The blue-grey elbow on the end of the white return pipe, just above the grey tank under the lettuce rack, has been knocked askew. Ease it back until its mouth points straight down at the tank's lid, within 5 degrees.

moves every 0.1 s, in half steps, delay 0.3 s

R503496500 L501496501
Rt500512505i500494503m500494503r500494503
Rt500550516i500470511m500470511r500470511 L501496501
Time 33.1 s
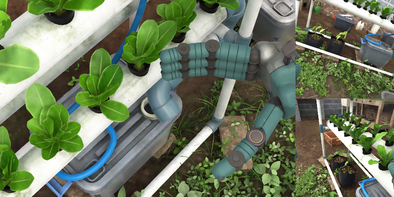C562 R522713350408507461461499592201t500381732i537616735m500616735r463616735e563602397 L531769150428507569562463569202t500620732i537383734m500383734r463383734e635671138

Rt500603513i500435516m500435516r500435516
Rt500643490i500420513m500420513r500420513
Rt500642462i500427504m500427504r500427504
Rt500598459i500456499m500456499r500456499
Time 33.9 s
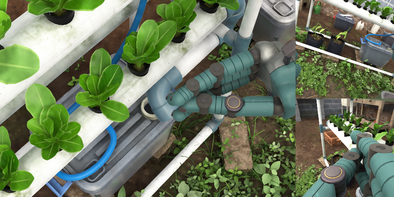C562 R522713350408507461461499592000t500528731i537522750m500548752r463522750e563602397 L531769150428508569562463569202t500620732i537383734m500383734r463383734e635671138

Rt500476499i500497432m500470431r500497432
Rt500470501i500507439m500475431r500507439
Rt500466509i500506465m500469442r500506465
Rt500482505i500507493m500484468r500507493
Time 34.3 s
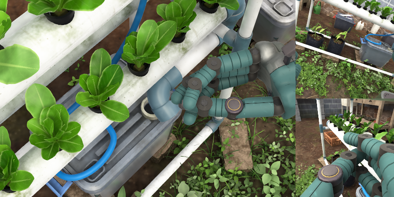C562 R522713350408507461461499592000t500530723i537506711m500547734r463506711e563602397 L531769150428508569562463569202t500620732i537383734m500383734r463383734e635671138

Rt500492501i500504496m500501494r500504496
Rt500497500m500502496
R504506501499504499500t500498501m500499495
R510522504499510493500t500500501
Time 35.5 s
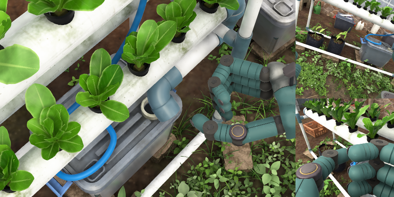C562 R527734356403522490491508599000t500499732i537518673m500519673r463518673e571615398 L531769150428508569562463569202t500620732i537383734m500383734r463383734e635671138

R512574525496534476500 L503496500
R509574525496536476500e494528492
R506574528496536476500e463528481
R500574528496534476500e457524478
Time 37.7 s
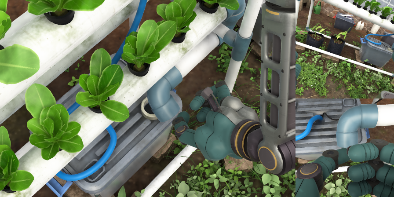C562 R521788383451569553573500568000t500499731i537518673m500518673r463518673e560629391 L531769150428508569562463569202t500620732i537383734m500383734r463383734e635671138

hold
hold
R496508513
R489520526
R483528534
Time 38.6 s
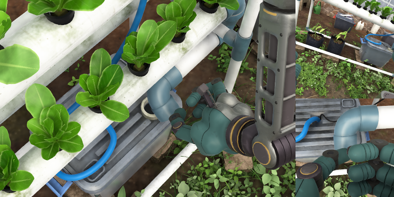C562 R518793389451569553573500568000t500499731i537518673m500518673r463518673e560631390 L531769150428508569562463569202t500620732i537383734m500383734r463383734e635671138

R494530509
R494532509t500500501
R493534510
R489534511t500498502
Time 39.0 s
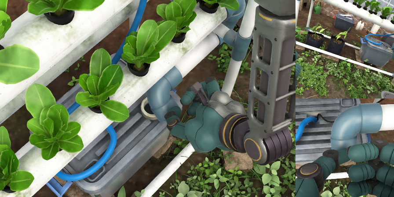C562 R516799392451569553573500568000t500501731i537518673m500518673r463518673e560635389 L531769149428508569562463569202t500620732i537383734m500383734r463383734e635670138

R485532513t500496503
R483528514t500495504
R482526516t500494504
R482520516499498499500t500493504
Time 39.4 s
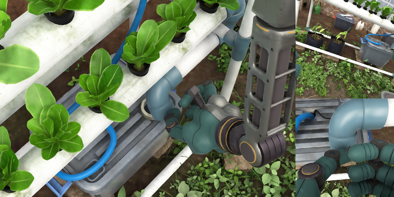C562 R514807394451569553574500568000t500504730i537518673m500518673r463518673e560641386 L531769150428508569562463569202t500620732i537383734m500383734r463383734e635670138

R483514514t500493504
R485504513t500492504e499504499
R486498511500500500500t500492504
R487494507t500492504
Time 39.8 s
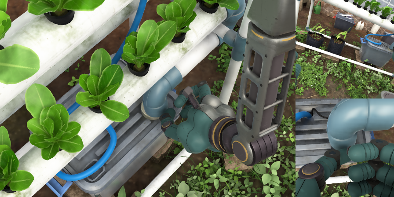C562 R512812397451569553573500568000t500503731i537518673m500518673r463518673e560644384 L531769150428508569562463569202t500620732i537383734m500383734r463383734e635670138

Rt500492504
hold
Rt500491504
R494492500
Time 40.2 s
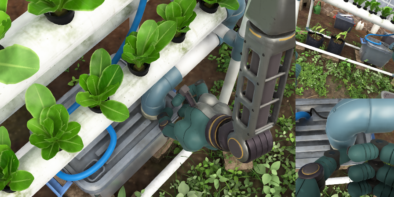C562 R511812398452570553574500568000t500502731i537518673m500518673r463518673e560644385 L531769150428508569562463569202t500620732i537383734m500383734r463383734e635670138

R507490487
R524484470503498503500t500491504
R549472447503500503500t500497501
R566456433504500504500t500504498
R567440429506500506500t500506497
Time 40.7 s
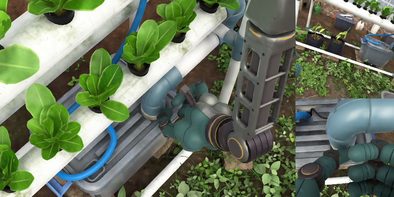C562 R511811397451570553573500568000t500496734i537518673m500518673r463518673e560644385 L531769150428508569562463569202t500620732i537383734m500383734r463383734e635670138

R562434434506500506500e521500510
R545444449
R529460467503500506500
R514478486
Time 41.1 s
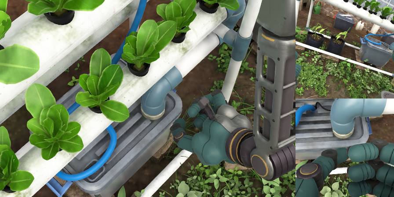C562 R523802384450568554573499568000t500498733i537518673m500518673r463518673e563643387 L531769150428508569562463569202t500620732i537383734m500383734r463383734e635671138

hold
R503496500501500501500
hold
R501496499i500500501m500500501r500500501
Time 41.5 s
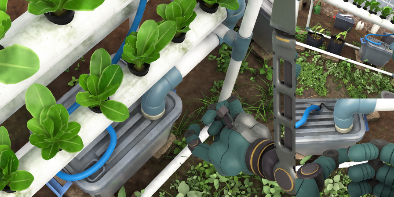C562 R529795378449566555573500568000t500499732i537518673m500518673r463518673e565642388 L531769150428508569562463569202t500620732i537383734m500383734r463383734e635671138

Rt500484506i500506517m500505517r500506517
Rt500446512i500532548m500531548r500532548
Rt500416509i500573559m500572559r500573559
Rt500403496i500590541m500590541r500590541
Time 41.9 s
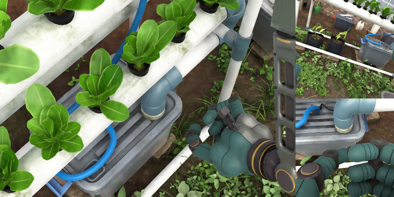C562 R529795378449566555573500568000t500499732i537518674m500518674r463518674e565643388 L531769150428508569562463569202t500620732i537383734m500383734r463383734e635671138

Rt500427490
Rt500454489
Rt500478492i500510498m500510498r500510498
Rt500490495
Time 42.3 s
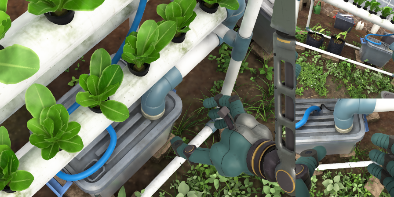C562 R529795378449566555573500568154t500414742i537597736m500597737r463597736e565643388 L531769150428508569562463569202t500620732i537383734m500383734r463383734e635671138

Ri500502500r500502500
Ri500501500r500501500
Rt500500499m500501500
Rt500501500
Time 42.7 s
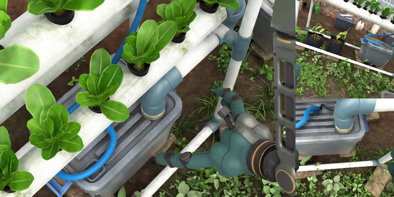C562 R529795378449566555573500568201t500382733i537616734m500616734r463616734e565643388 L531769150428508569562463569202t500620732i537383734m500383734r463383734e635671138

hold
hold
hold
hold
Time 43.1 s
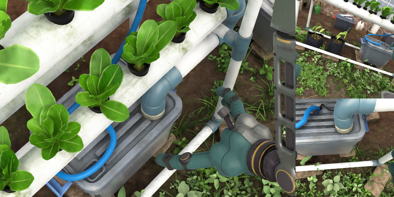C562 R529795378449566555573500568201t500381731i537617734m500617734r463617734e565643388 L531769150428508569562463569202t500620732i537383734m500383734r463383734e635671138

hold
hold
hold
hold
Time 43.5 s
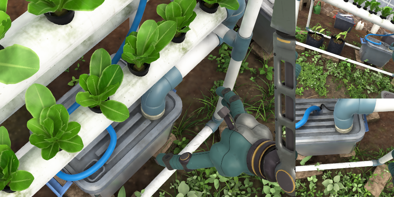C562 R529795378449566555573500568201t500381731i537617734m500617734r463617734e565643388 L531769150428508569562463569202t500620732i537383734m500383734r463383734e635671138

hold
hold
hold
hold
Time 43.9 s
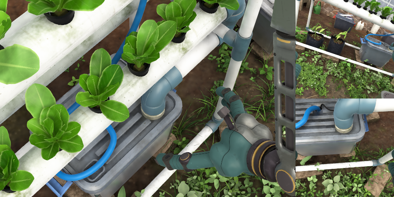C562 R529795378449566555573500568201t500381731i537617734m500617734r463617734e565643388 L531769150428508569562463569202t500620732i537383734m500383734r463383734e635671138

done
